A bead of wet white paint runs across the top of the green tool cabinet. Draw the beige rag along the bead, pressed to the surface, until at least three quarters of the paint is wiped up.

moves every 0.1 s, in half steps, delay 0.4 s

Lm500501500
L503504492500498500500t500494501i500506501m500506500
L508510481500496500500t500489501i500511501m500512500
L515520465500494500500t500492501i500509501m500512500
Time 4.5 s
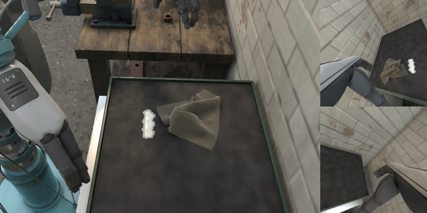C549 R468590305500600500570500428096t515488623i521606624m504606625e385565299 L512607419500600500430500572096t515512623i521394624m504394625e478611483

L523530450500490500500t500494500i500505500m500505500
L530538435500486500500t500499500i500501500
L535544425500484500500t500490501i500506501m500502500
L536550423498484500500t500498500i500502500m500502500
L533554425498484498500t500492501i500504501m500503500
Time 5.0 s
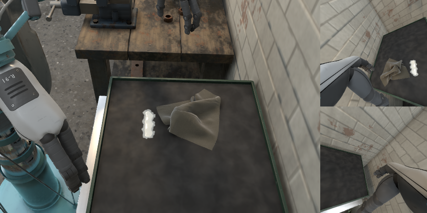C549 R468590305500600500570500428096t515488623i521606624m504606625e385565299 L514610414500600500428500569083t515503624i521404626m504405625e478609483

L533560429498484498500t500486500i500508500m500505500e519384454
L530564435498484498500t500502499i500499499m500501500e524412436
L523566446498486500500t500506499i500497499m500499500
L516562463496488500500
L508550479496490500500
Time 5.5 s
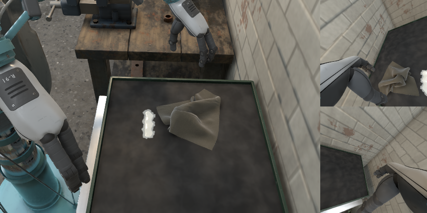C549 R468590305500600500570500428096t515488623i521606624m504606625e385565299 L523623395500600501419499558072t515496625i521409626m504407625e482585480

L503538490498494500500
L500524496
L500510498
hold
hold
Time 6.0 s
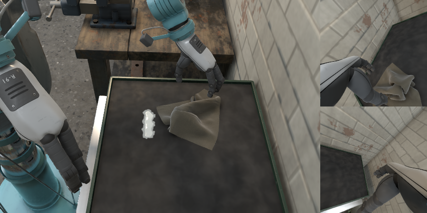C549 R468590305500600500570500428096t515488623i521606624m504606625e385565299 L528638385500600500413500549076t515499624i521408625m504407625e488571466

L500502500t500499500i500501500m500501500
L504512498t500494500i500505500m500505500
L506524497500498500500
L509542495t500494500i500505500m500505500
L511556495t500495500i500505500m500505500
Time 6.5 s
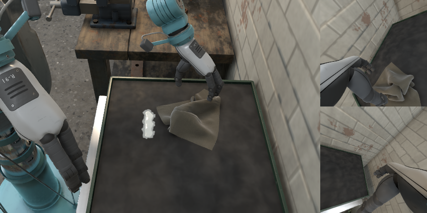C549 R468590305500600500570500428096t515488623i521606624m504606625e385565299 L528640384500600500412500548076t515499624i521408625m504407625e488571464

L510562497t500495500i500505500m500505500
L506562497t500495500i500505500m500505500
L504554498t500495500i500505500m500505500
L500546498t500496500i500505500m500505500
L500534500t500496500i500505500m500505500
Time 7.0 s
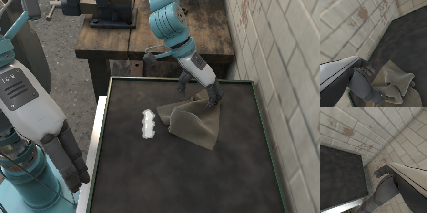C549 R468590305500600500570500428096t515488623i521606624m504606625e385565299 L530650383500600500412500548062t515492624i521415625m504414625e490572461

L500524500t500496500i500505500m500505500
L500514500t500496500i500505500m500505500
Lt500496500i500505500m500505500
L500500500t500496500i500505500m500505500
Lt500496500i500505500m500505500
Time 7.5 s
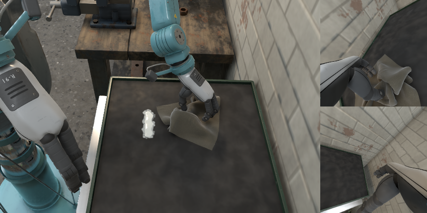C549 R468590305500600500570500428096t515488623i521606624m504606625e385565299 L531662383500600500412500548048t515485624i521422625m504422625e493576456

Lt500496500i500505500m500505500
Lt500496500i500505500m500505500
Lt500496500i500505500m500505500
Lt500496500i500505500m500505500
Lt500496500i500505500m500505500
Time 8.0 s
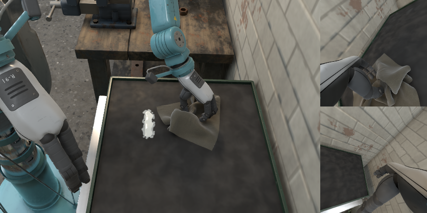C549 R468590305500600500570500428096t515488623i521606624m504606625e385565299 L531664383500600500412500548035t515480624i521430625m504429625e494577455

Lt500495500i500505500m500505500
Lt500495500i500505500m500505500
Lt499495500i500505500m500505500
Lt499495500i500506500m500505500
Lt500495500i500506500m500505500
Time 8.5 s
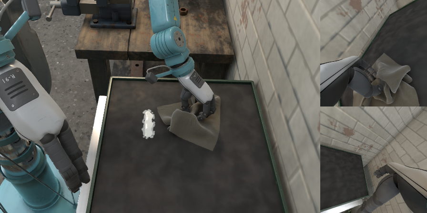C549 R468590305500600500570500428096t515488623i521606624m504606625e385565299 L531664383500600500412500548022t516474624i521437625m504437625e494577455

Lt500495500i500506500m500505500
Lt500495500i500506500m500506500
Lt500495500i500506499m500506500
Lt500495500i500506499m500506500
Lt500494500m500505500
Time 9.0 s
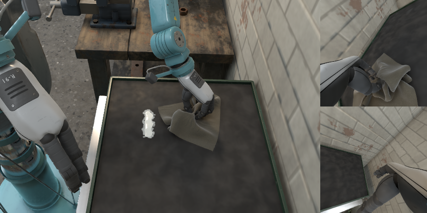C549 R468590305500600500570500428096t515488623i521606624m504606625e385565299 L531664383500600500412500548007t515467625i521445626m504444626e494577455

Lt500492499m500504499
Lt501488496i499507497m500505497
L500496500t502476491i498515494m501509495
L500480500t504466484i497522489m501513493
L500460500t504463483i497522489m501513493
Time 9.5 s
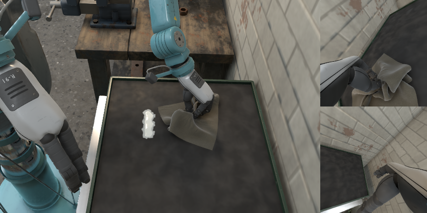C549 R468590305500600500570500428096t515488623i521606624m504606625e385565299 L531664383500600500412500548000t515465626i521450626m504450627e494577455

L500434500t504464483
L494414499
L478402498
L458402498
L434420498
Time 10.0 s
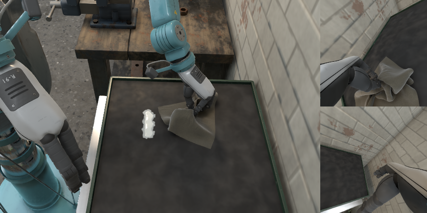C549 R468590305500600500570500428096t515488623i521606624m504606625e385565299 L531658383500600500412500548000t515464625i522450625m504453626e493575457

L416442496
L414468494
L424486493e496490500
L442496494
L460500498
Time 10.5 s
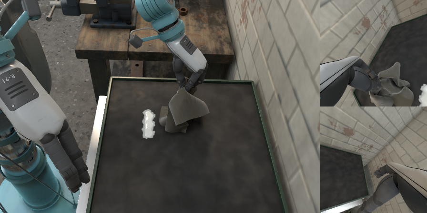C549 R468590305500600500570500428096t515488623i521606624m504606625e385565299 L520635382500600499412500548000t516463625i522450626m504455625e488568464

hold
L494500499
hold
hold
hold
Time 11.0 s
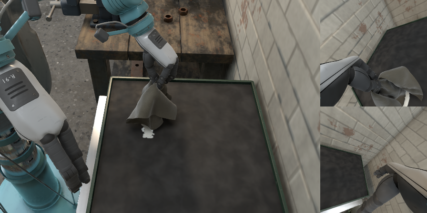C549 R468590305500600500570500428096t515488623i521606624m504606625e385565299 L504631381500600500412500548000t516463625i522450626m504455625e486565464

hold
hold
L500512500
L500526500
L500550500
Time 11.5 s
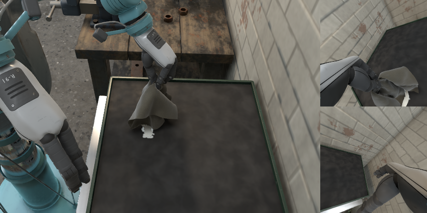C549 R468590305500600500570500428096t515488623i521606624m504606625e385565299 L504631381500600500412500548000t516463625i522450626m504455625e486565464

L500570500
L500584500
L500590500
L500584500
L500570500
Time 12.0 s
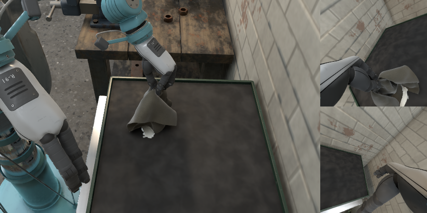C549 R468590305500600500570500428096t515488623i521606624m504606625e385565299 L504639381500600500412500547000t516463625i522450626m504455625e487566463

L500552500
L498538500
L500524500
L500514498
L500508496
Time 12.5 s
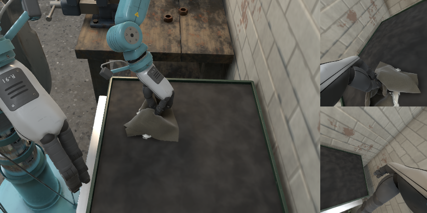C549 R468590305500600500570500428096t515488623i521606624m504606625e385565299 L504660381500600500412500548000t516463625i522450626m504455625e493573455

L499508494
L499506490
L499504486
L502504484
L502506482
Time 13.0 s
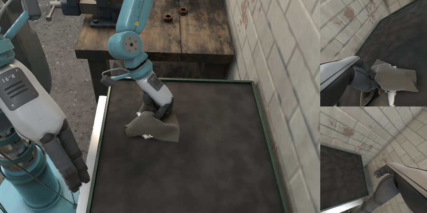C549 R468590305500600500570500428096t515488623i521606624m504606625e385565299 L504665380500600500412500548000t516463625i522450626m504455625e494575452

L500506482
L500504482
L500506482
L500506482
L500506482
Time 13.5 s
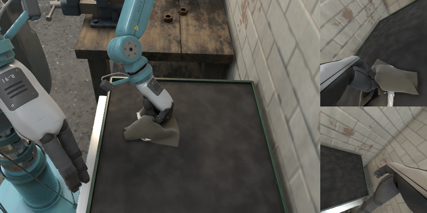C549 R468590305500600500570500428096t515488623i521606624m504606625e385565299 L504665376500600500412500548000t516463625i522450626m504455625e495575448

L500506480
L502506480
L502506482
L500506482
L500506480
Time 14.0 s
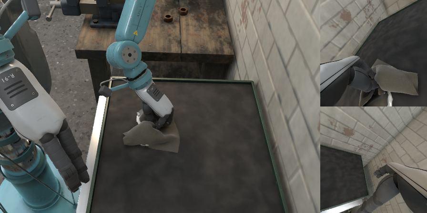C549 R468590305500600500570500428096t515488623i521606624m504606625e385565299 L504665371500600500412500548000t516463625i522450626m504455625e496574442

L500506480
L500506480
L500506482
L500506482
L500506482
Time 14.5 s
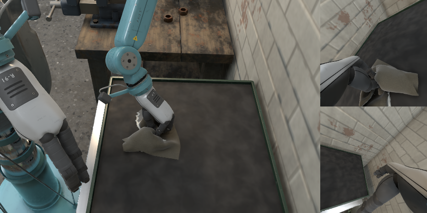C549 R468590305500600500570500428096t515488623i521606624m504606625e385565299 L504665366500600500412500548000t516463625i522450626m504455625e496573436

L500506480
L500506480
L500506480
L500506482
L500506482
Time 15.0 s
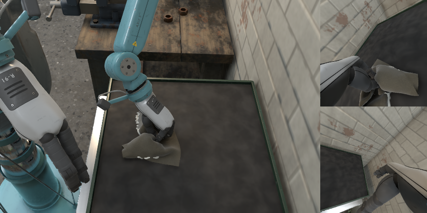C549 R468590305500600500570500428096t515488623i521606624m504606625e385565299 L504665361500600500412500548000t516463625i522450626m504455625e496573431

L502506480
L502506480
L500506482
L500506482
L500496484
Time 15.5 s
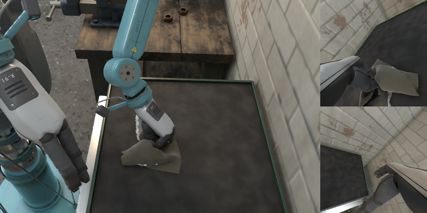C549 R468590305500600500570500428096t515488623i521606624m504606625e385565299 L504665356500600500412500548000t516463625i522450626m504455625e495573426

L502482484
L507460489
L513440495
L518424502
L525414506
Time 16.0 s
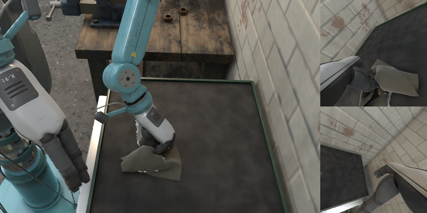C549 R468590305500600500570500428096t515488623i521606624m504606625e385565299 L504664352500600500412500548000t516463625i522450626m504455625e495573422

L535412509
L543418512
L547434515
L547454515
L541474512
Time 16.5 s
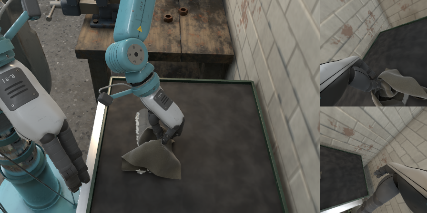C549 R468590305500600500570500428096t515488623i521606624m504606625e385565299 L509646351500600500412500548000t516463625i522450626m504455625e492564427

L533490509
L520498506
hold
hold
hold
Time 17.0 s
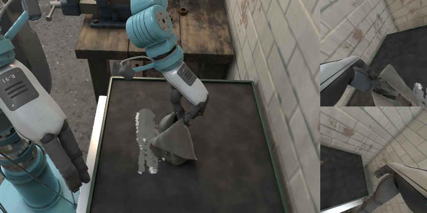C549 R468590305500600500570500428096t515488623i521606624m504606625e385565299 L521633355500600500412500548000t516463625i522450626m504455625e490559435

hold
hold
hold
hold
hold
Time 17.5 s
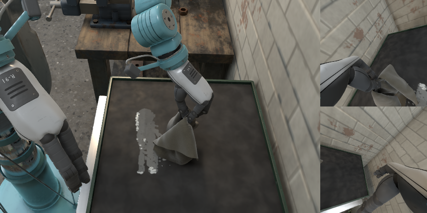C549 R468590305500600500570500428096t515488623i521606624m504606625e385565299 L522633356500600500412500548000t516463625i522450626m504455625e491559436

hold
hold
hold
hold
hold
